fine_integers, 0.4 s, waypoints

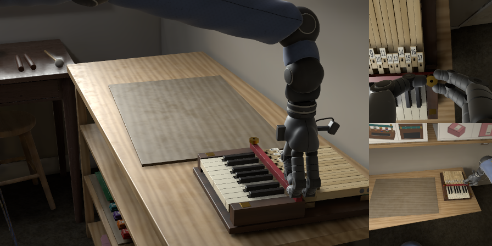R 790 -838 78, -1 0 -100, -20 -98 0, 11, tips 0 -18 158, 15 15 160, -15 14 160. Base. Camera 173 -1884 714, 30 88 -37, 94 -33 -1
79016,-83842,7809,-31241,3149,84,1090,0,-1842,15823,1517,1549,15987,-1517,1448,15977,0,0,0

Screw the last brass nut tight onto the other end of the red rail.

79104,-83906,7788,-28892,12255,103,0,0,-834,15307,1517,648,15579,-1517,747,15578,6,-6,-2
